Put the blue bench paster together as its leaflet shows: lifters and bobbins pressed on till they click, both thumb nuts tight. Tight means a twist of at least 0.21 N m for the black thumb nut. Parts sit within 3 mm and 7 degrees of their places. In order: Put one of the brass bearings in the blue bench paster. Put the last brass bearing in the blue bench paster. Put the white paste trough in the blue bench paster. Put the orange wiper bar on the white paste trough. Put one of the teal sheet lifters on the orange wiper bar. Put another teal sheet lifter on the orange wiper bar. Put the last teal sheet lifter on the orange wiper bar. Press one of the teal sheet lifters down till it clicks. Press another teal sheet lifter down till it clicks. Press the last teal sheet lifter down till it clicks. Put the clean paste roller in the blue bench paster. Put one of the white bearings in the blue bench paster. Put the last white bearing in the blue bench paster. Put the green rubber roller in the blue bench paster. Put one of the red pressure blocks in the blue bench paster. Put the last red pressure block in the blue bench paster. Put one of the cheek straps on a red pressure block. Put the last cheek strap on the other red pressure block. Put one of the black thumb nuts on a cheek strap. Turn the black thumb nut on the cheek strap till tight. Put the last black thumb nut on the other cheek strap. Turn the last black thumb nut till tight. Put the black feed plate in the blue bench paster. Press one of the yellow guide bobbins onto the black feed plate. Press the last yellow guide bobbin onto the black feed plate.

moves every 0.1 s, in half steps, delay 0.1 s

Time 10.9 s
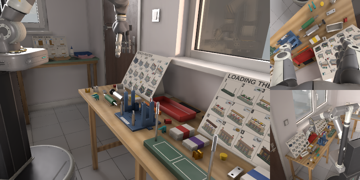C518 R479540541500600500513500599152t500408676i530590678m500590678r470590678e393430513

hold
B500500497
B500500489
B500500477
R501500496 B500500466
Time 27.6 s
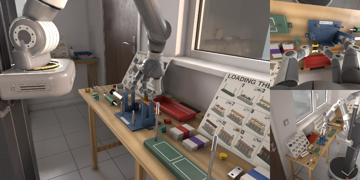C518 R515576454491598516452482586010t500481675i530595676m500515676r470595676e469429416

hold
hold
R502508500500498500500
R502516500
R500520500t500518492m500478490
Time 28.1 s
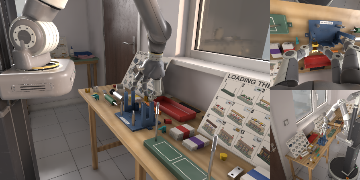C518 R516577454491598516451482585010t500481675i530595676m500515676r470595676e470430416

R498522498500500498500
R500534498
R500546500
R502558500
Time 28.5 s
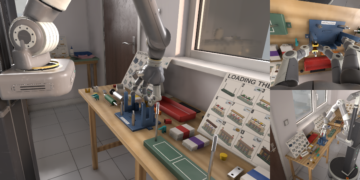C518 R516584454491598516451482585010t500482675i530595676m500515676r470595676e474432416

R502560500
R500552500
R500540500
R500526500
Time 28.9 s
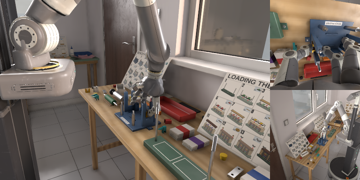C518 R516597454491598516451482585010t500482675i530595676m500515676r470595676e483440417

R500516500
R500508500
hold
hold
Rt500509497m500488496
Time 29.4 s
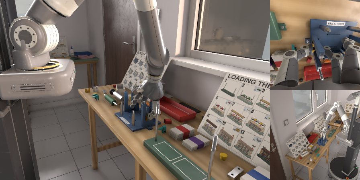C518 R516600454491598516451482585010t500482675i530595676m500516677r470595676e486443418

Rt500501500m500499500
Rt500498500m500501500
R500500500t500497500m500502500
R500484500t500496500m500503500
R500460500t500493500i500508496m500506500r500509496
R500436500i500517491m500507500r500517491
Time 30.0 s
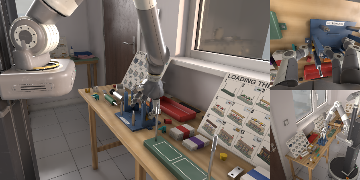C518 R516595454492598516451482585019t500477675i530596676m500520677r470596676e483440417

R500420500t500495501i500520488m500506501r500521487
R500412500i500519487r500518487e436452500
R496416501500500502500i500513490r500512491
R478436516t500499500i500510492r500509493
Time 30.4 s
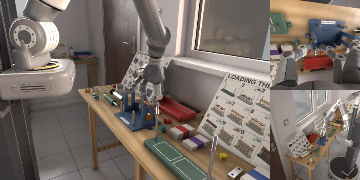C518 R516579454492598516451482585029t500473676i530617663m500525678r470617663e472432416

R458460530498502502500t500498500m500501500
R437488545r500503497
R419510558498504500500m500501500r500501499
R414520563498504500500i500501499r500501499
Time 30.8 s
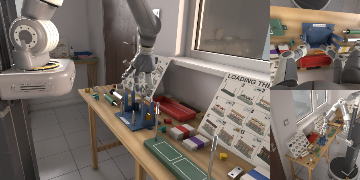C518 R505572462492599515452483586032t500471676i530624658m500526678r470623658e461425420

R412520562498504500500r500503497
R412520562498504500500r500503497
R412520562498502500500
R416520565498502500500r500503497
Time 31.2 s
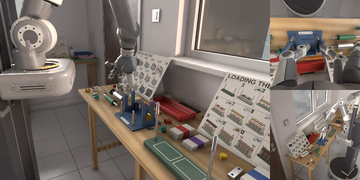C518 R485577476493599513455486588033t500471676i530625657m500527678r470622659e457423429

R419520568498504500500
R423518569
R429518568500502500500
R433518571498504498500
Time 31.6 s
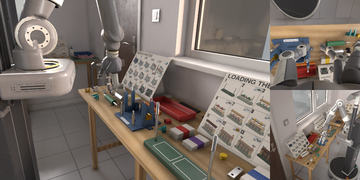C518 R467581491494599511457488589033t500471676i530625657m500527678r470622659e452424441

R433518577
R433518581500502500500
R436518584498504500500
R439518587498504500500
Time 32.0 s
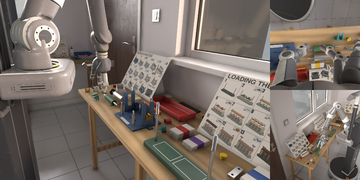C518 R453586508496599509459490591033t500471676i530625657m500527678r470622659e446428457

R439518589
R445518590500502498500
R446518593498504498500
R448518595
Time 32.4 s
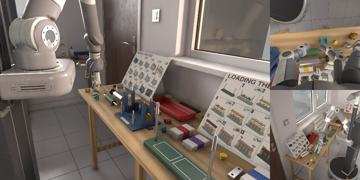C518 R438590531497600507462492592033t500471676i530625657m500527678r470622659e435437476

R452516596500502500500
R454516594500504500500
R450516595500504500500
R450518593500502498500
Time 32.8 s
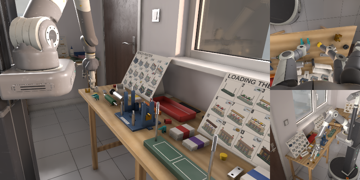C518 R429594550497600506464494593033t500471676i530625657m500527678r470622659e430444485

R456516588500502498500
R463514576500502500500
R470514561500502500500
R479514540
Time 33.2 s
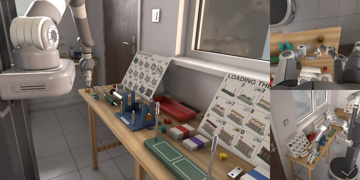C518 R418598570498600504466496594033t500471676i530625657m500527678r470622659e422459498

R489512522
R496508509
R499504504
hold
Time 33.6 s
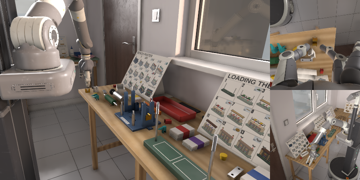C518 R417600573498600504466495594033t500471676i530625657m500527678r470622659e421462500

hold
hold
R498514500
R498530500
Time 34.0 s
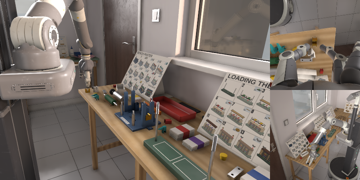C518 R417600574498600505466495594033t500471676i530625657m500527678r470622659e421462500

R498538500
R498536500e491524512
R500528500
R500520500t500504500m500496500r500503498
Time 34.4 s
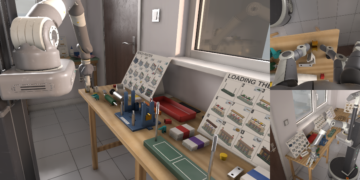C518 R416608573498600505466495594033t500471676i530625657m500527678r470622659e420467502

Rt500512500m500488500
Rt500512500m500488500
Rt500505500m500497500
Rt500505498i500498502m500492497r500498501
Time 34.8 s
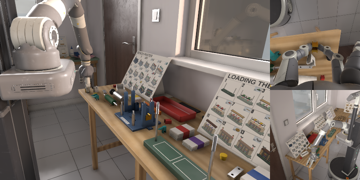C518 R416610574498600505466495594015t500480676i530625657m500518679r470624657e420468503

Rt500511495i500493506m500482492r500493506
Rt500518492m500472486r500493506
R500492498i500493506m500473487r500492506
R500482498t500518492i500492506r500492506
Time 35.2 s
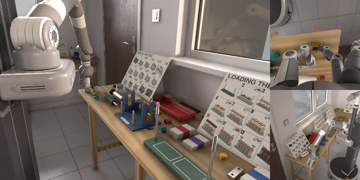C518 R416610573498600505466495594011t500481675i530619662m500515677r470618662e420468503

R500472500i500492506r500492506
R500468502i500492506r500492505
R502474500i500492505r500492505
R502482498t500517493r500492505
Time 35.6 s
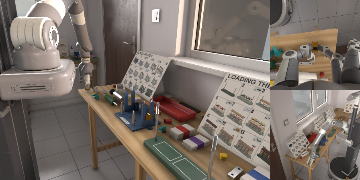C518 R416604574498600505466494594010t500481675i530611668m500515677r470608669e420465501

R500492498i500497502r500492505
Ri500496502r500492504
hold
Ri500497501r500496502
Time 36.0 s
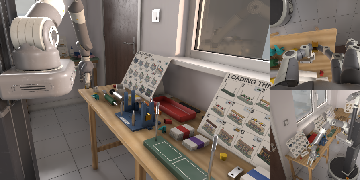C518 R416603573498600505466495594010t500481675i530604672m500515677r470599674e420463501

R502498498i500497501r500497501
R511490488i500496502r500497501
R524482475i500495502
R543474456500498500500i500495502
R559472437500496500500
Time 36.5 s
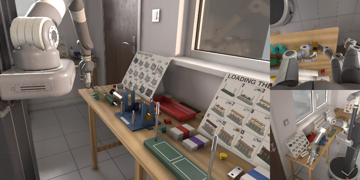C518 R419601571498600505466495594010t500481675i530599675m500515677r470594676e421460499

R569470429500496500500
R570468424500494500500
R570468424
R572470424498496500500
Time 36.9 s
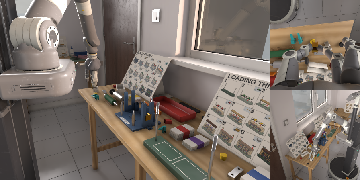C518 R433594556498600506463494593010t500481675i530595676m500515677r470594676e431449489

R572470424498496502500
R572470426498496502500
R572470424498496500500
R570470424498494500500
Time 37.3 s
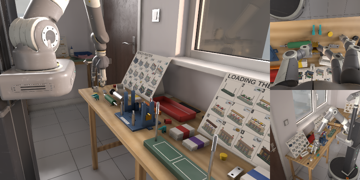C518 R450588539498600506460494591010t500481675i530595676m500515677r470594676e441439477

R572470426
R574470424500496500500
R572470424500496500500e521474443
R570470426498496500500e516476446
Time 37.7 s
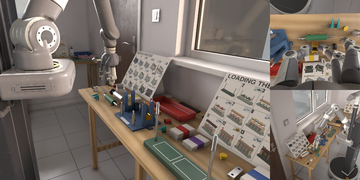C518 R466581522498600506456494590010t500481675i530595676m500515677r470594676e448432463

R572472426498496500500e516480446
R572472424498496500500
R570472427500496502500
R564478434500496502500
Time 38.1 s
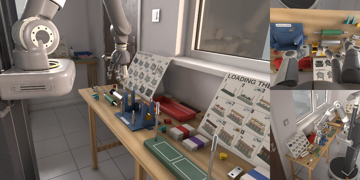C518 R482575505498600506453494588010t500481675i530595676m500515677r470594676e451427450

R548498451498496500500
R529518470
R513526487
R503522497
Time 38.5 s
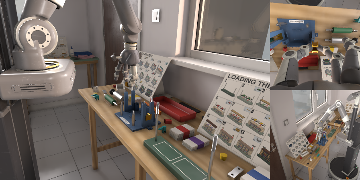C518 R493574494497600506451494587010t500481675i530595676m500515677r470594676e456427444

R500512500
R500504500
hold
hold
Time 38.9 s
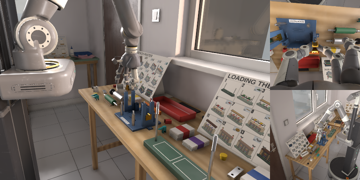C518 R493577493497600505451494587010t500481675i530595676m500515677r470594676e458428445

hold
R500506500
R498514502500500502500
R500520502
R500524500
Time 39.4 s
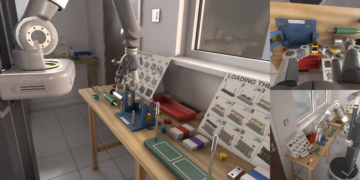C518 R493579493496600505451494587010t500481675i530595676m500515677r470594676e459429446

R500536500
R498548500
R500558500
R500558500
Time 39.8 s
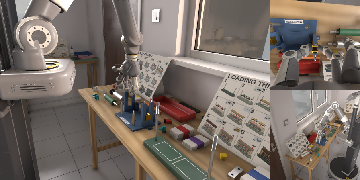C518 R493589493496600505451494587010t500481675i530595676m500515677r470594676e464433450

R500548500
R500536500
R500524498
R500516498
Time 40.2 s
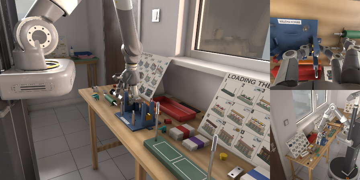C518 R493599493496600505451494587010t500481675i530595676m500515677r470594676e470440455

hold
hold
hold
R500486500
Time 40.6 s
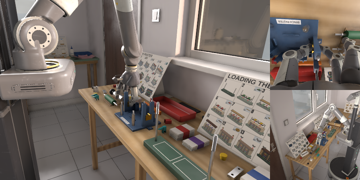C518 R493600493496600505451494587010t500481675i530595676m500515677r470594676e471442456

R500472500
R500464500
R500462500
R500460500
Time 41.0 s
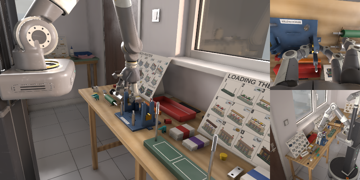C518 R493594493496600505451494587010t500481675i530595676m500515677r470594676e469438454

R498460500
R498460500e474478486
R500460500e472478488
R500462500
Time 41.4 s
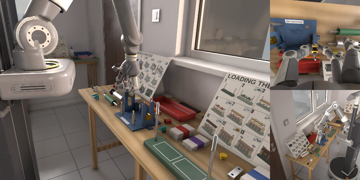C518 R493584493496600505451494587010t500481675i530595676m500515677r470594676e462432449

R500464500
R500470500
R500478500
R500488500
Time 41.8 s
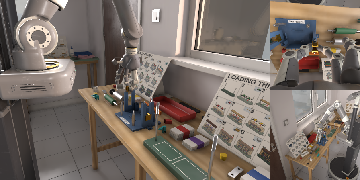C518 R493578493496600505451494587010t500481675i530595676m500515677r470594676e458429446

hold
hold
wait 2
R500506500
R502514500
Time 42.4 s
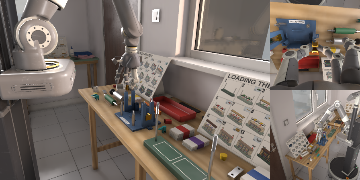C518 R493577493496600505451494587010t500481675i530595676m500515677r470594676e458428446

R502520498500502500500
R500524498
R498534500
R498548500
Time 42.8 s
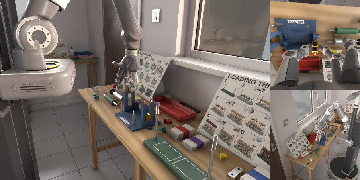C518 R493582493496600505452494587010t500482675i530595676m500515677r470594676e462431449

R500558500
R500558500
R500548500
R500536500
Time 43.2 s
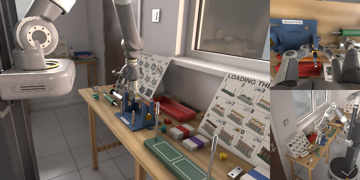C518 R493594493496600505452494587010t500482675i530595676m500515677r470594676e467437454

R500524500
R500516500
R500508500
hold
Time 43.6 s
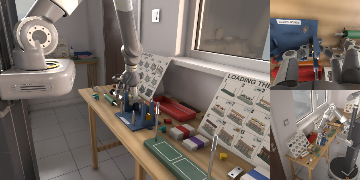C518 R493600493496600505452494587010t500482675i530595676m500515677r470594676e471441457

Rt500518493i500499501m500475489
hold
Rt500513494i500499500m500481492
Rt500504498i500500499m500493497
Rt500499500i500501499m500501500
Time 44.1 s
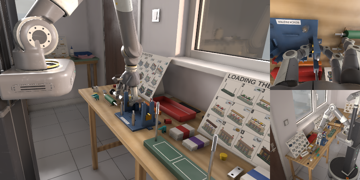C518 R493600493496600505452494587010t500482675i530595677m500515677r470594676e471441457

Rt500498500m500502500
R500498500t500497500m500503500
R500486500t500496500m500503500
R500468500t500492500i500513493m500508500r500514493
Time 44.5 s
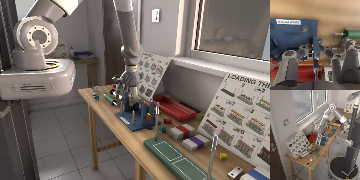C518 R493600493496600505452494587016t500479675i530596675m500518677r470594676e471441457

R500446498t500494500i500517491r500517491
R500430498i500521487r500521488
R500424500i500517488r500518488
R500426500i500512491r500513490
